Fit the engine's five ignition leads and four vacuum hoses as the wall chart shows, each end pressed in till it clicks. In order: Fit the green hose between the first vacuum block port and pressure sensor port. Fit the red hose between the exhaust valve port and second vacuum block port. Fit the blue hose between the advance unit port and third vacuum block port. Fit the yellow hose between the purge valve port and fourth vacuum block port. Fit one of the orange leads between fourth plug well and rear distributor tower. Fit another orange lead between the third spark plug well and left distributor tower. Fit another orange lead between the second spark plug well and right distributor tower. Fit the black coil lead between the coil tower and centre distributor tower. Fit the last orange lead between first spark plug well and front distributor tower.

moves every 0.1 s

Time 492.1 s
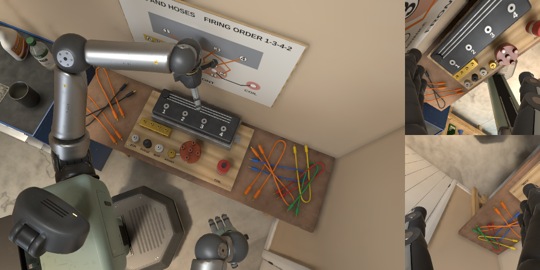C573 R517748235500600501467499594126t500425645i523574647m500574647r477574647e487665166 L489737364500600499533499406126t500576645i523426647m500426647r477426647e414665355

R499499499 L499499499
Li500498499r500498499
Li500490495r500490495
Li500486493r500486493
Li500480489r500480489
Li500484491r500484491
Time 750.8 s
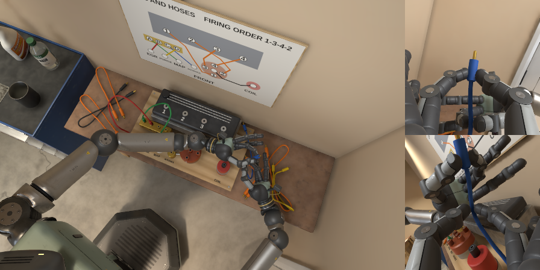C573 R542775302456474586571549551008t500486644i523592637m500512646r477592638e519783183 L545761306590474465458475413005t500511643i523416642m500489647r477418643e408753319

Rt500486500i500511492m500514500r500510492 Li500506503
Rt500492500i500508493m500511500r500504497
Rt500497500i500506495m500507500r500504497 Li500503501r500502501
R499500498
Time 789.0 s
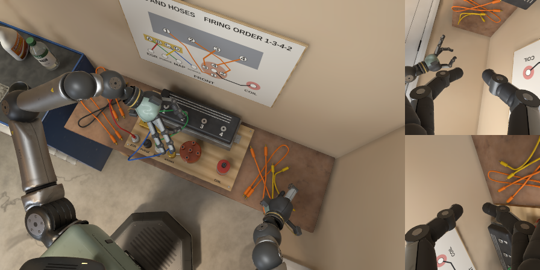C573 R571750275546564561451576457026t500478645i523602630m500521646r477603629e547694158 L480714324573565477522510597026t500523645i523398629m500479646r477398630e360704334

hold
hold
R506510509502507507500
R513522517504515515500
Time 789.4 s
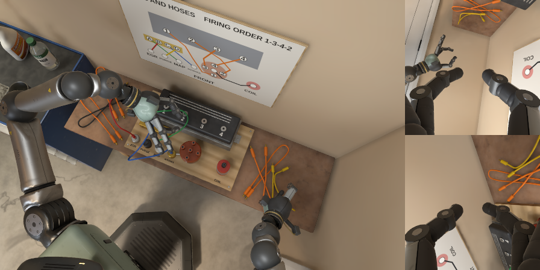C573 R570751276547565560446574460026t500478645i523602630m500521646r477603629e548694161 L478714324573564477522510597026t500523645i523398629m500479646r477398630e360704334

R516529524506522521500
R516530526507528524500
R516529525508531524500
R515528523508533524500e500508548
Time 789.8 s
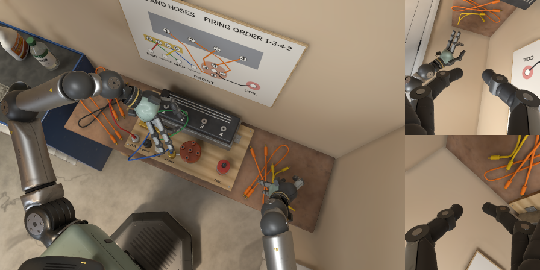C573 R578764287544576549415553495026t500478645i523602630m500521646r477603629e550697179 L479714325573564477522510597026t500523645i523398629m500479646r477398630e360704334

R515526522507534523500
R515525522506535522500
R515528523506537521500
R515529523506537518500
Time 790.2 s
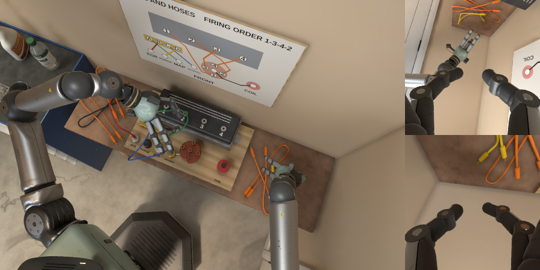C573 R585776297538586534413521545026t500478645i523602630m500521646r477603629e548703200 L479714325573564477522510597026t500523645i523398629m500479646r477398630e360704334

R515531523505537516500
R515533522504537515500e474526561
R513535518503529511500
R510534515502521506500
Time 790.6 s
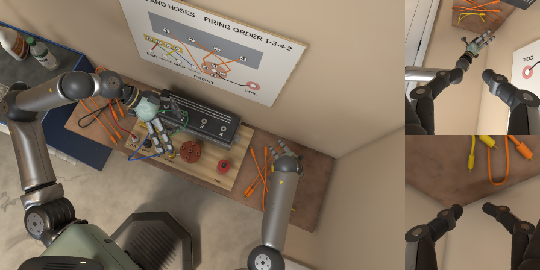C573 R591792307533592521445501583026t500478645i523602630m500521646r477603629e539714224 L479714325573564477522510597026t500523645i523398629m500479646r477398630e360704334

R506535507502513504500
R502532501501506501500
R501524497
R500511497
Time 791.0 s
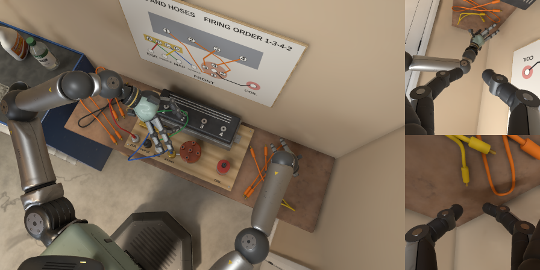C573 R592806309532593518455498590026t500478645i523602630m500521646r477603629e533725233 L479714325573564477522510597026t500523645i523398629m500479646r477398630e360704334

R500501497501500500500
hold
hold
hold
hold
